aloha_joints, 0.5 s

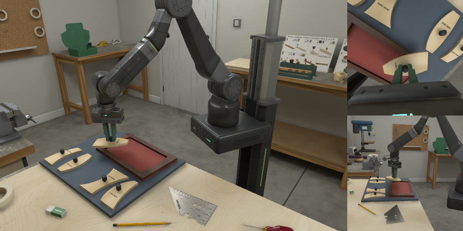R joints -8 44 83 0 53 -53, 586 7 100, 0 0 -100, 87 -49 0, 14. Torso joints 508. Camera 721 930 594, -37 -84 -41, -91 41 -2
[-0.137, 0.770, 1.448, 0.000, 0.922, -0.926, 0.13, 0.508]

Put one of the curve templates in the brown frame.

[-0.079, 0.726, 1.570, -0.008, 0.846, -1.780, 0.00, 0.508]
